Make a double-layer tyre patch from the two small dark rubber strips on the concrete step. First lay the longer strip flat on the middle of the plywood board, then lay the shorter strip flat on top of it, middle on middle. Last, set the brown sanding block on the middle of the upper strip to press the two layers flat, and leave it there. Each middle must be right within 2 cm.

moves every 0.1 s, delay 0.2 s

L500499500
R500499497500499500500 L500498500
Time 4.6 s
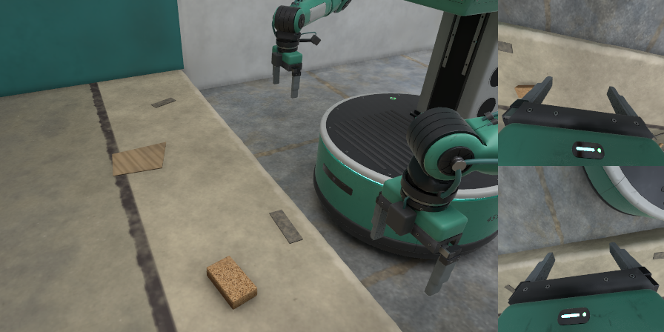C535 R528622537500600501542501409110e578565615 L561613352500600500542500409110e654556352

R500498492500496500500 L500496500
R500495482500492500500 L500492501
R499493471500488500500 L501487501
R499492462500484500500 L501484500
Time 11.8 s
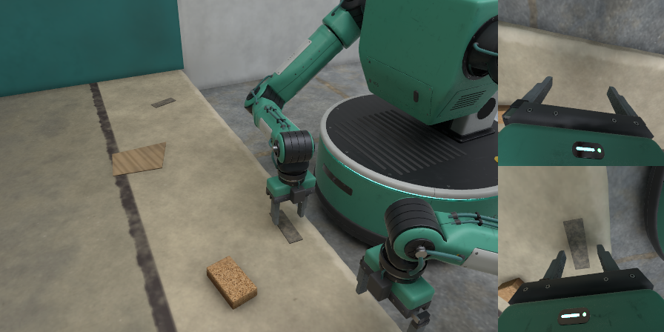C535 R525665431500600500592500539062e512627521 L561650352500600500542500409110e652612346

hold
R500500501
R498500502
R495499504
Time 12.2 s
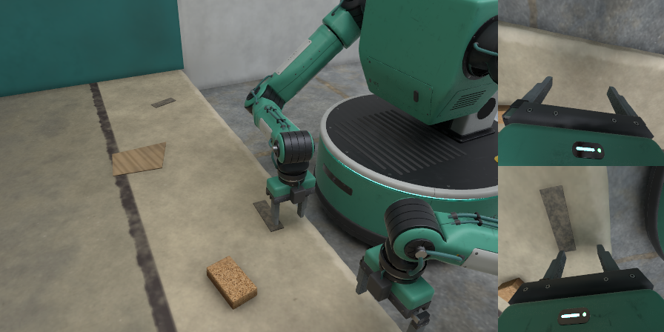C535 R525665431500600501592500539062e512627521 L561650352500600500542500409110e652612346

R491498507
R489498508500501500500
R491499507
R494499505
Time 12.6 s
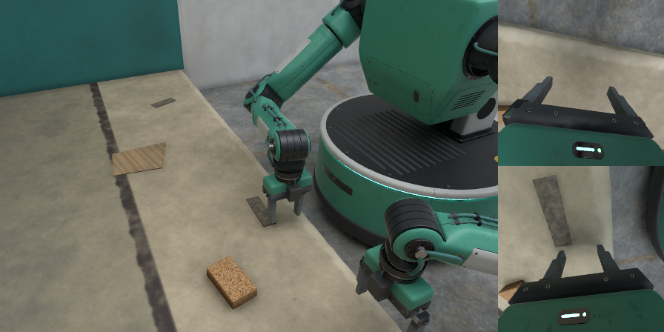C535 R522664434500600501592500538062e511626523 L561650352500600500542500409110e652612346

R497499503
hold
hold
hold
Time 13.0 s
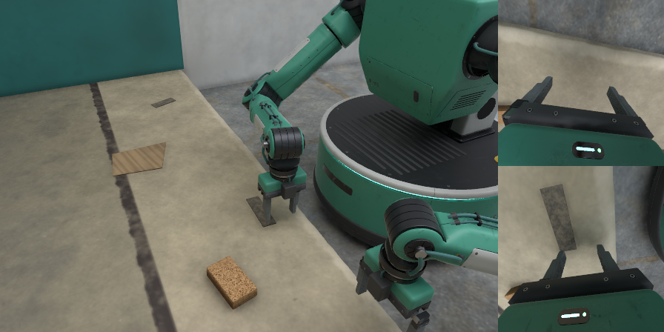C535 R520664435500600501593500538062e510626525 L561650352500600500542500409110e652612346

R497499503
R493499507
R486499514
R480500519
R477499521
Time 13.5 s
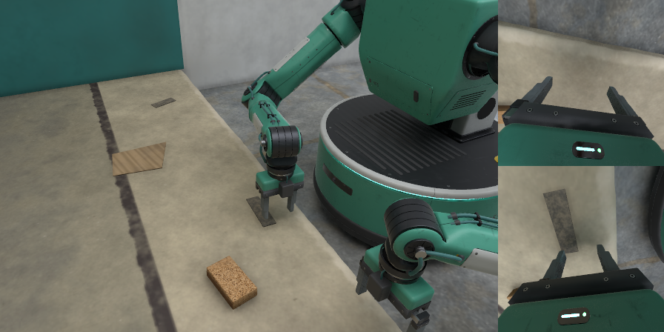C535 R517664438500600501593500538062e509625528 L561650352500600500542500409110e652612346

R479499519
R485499514
R491499508
R496499504
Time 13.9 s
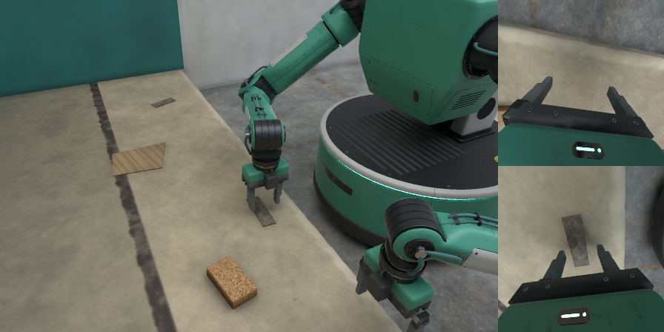C535 R509664445500600501593500538062e506624536 L561650352500600500542500409110e652612346

hold
hold
hold
R500501500
R500503500
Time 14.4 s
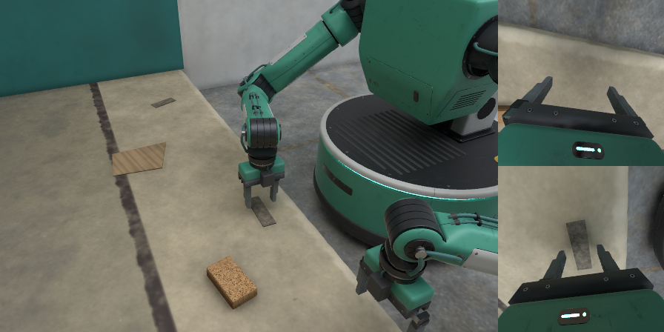C535 R508664446500600501593500538062e506623537 L561650352500600500542500409110e652612346

R500505500
R500505500499500500500
R500505500
R500505500
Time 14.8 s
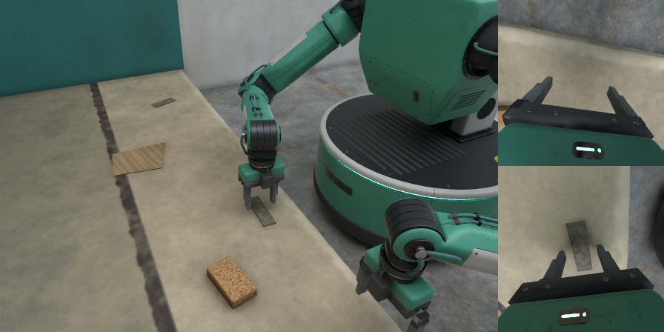C535 R508666446500600500593500538062e507624537 L561650352500600500542500409110e652612346

R500505500500501500500
R500505500
R500505500
R500505500
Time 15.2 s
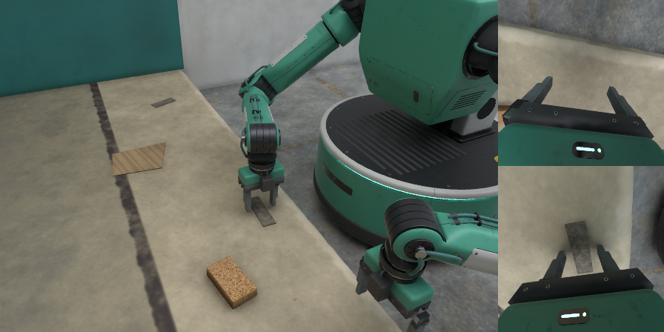C535 R508669446500600500593500537062e507625538 L561650352500600500542500409110e652612346

R500505500
R500505500
R500505500
R500499500
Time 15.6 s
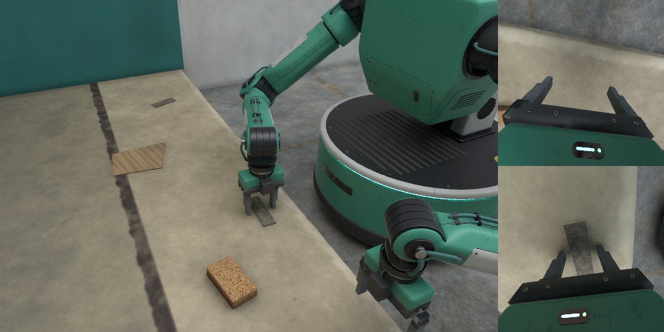C535 R508671446500600500593500537062e508625538 L561650352500600500542500409110e652612346

hold
hold
hold
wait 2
R500499501500500500464
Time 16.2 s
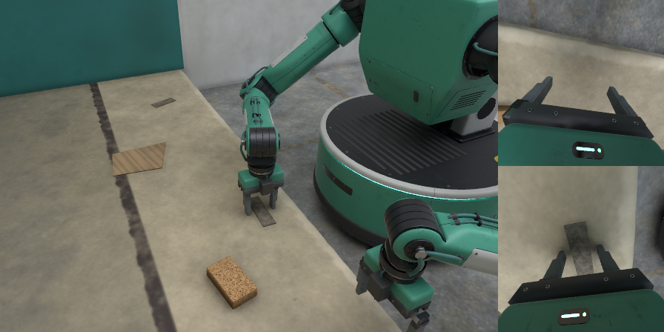C535 R508671446500600500593500537062e508625538 L561650352500600500542500409110e652612346

hold
hold
hold
R500498500
R500492500
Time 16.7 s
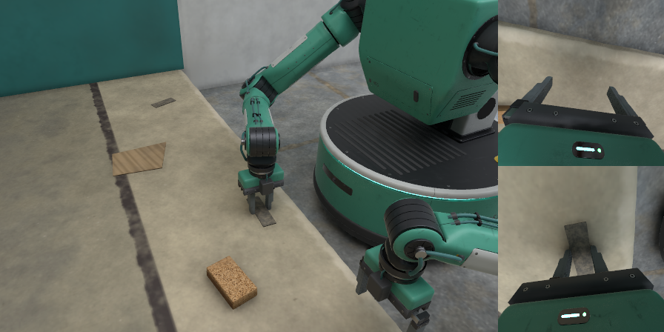C535 R508670446500600500593500537037e508625538 L561650352500600500542500409110e652612346

R497484502500501500500
R488476508500503500500
R478473515500504500500
R467479522500505499500
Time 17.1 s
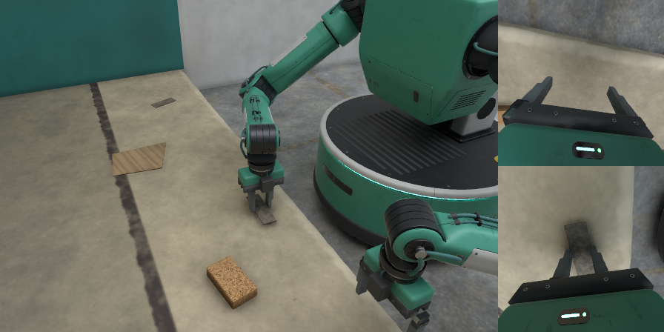C535 R507666447500600500593500536037e506623538 L561650352500600500542500409110e652612346

R459488527500506500500
R455496530500506500500
R455498530500506500500
R455499529500506500500
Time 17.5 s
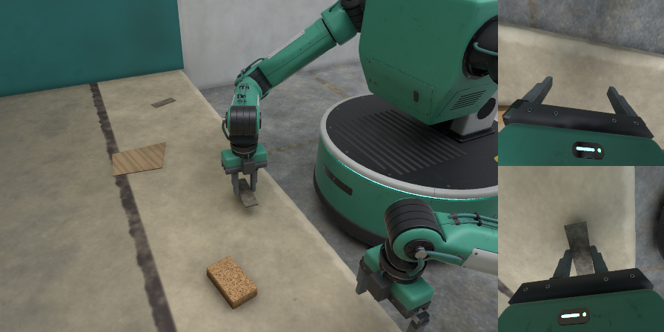C535 R492659456500600500596500529037e502618548 L561650352500600500542500409110e652612346

R454499530500506501500
R454500530500506501500
R455500530499506500500
R455499530500506500500
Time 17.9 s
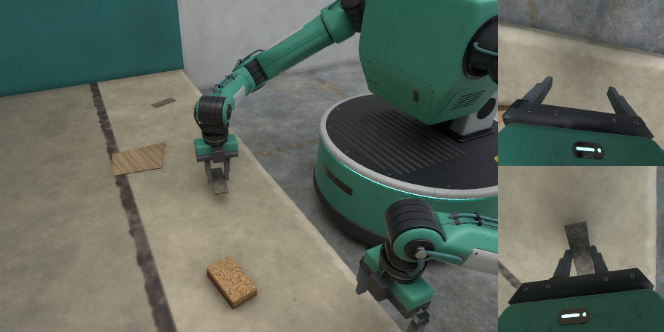C535 R473659468500600500598500521037e500614557 L561650352500600500542500409110e652612346

R455499530500506501500
R455499529500506501500
R455499530500506501500
R455499530500506500500
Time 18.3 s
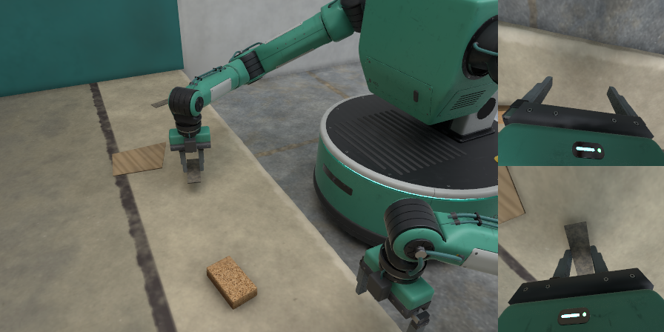C535 R454659481500600500599500512037e499610562 L561650352500600500542500409110e652612346

R454499530500506500500
R454499530500506501500
R455500530500506501500
R456501529500506501500
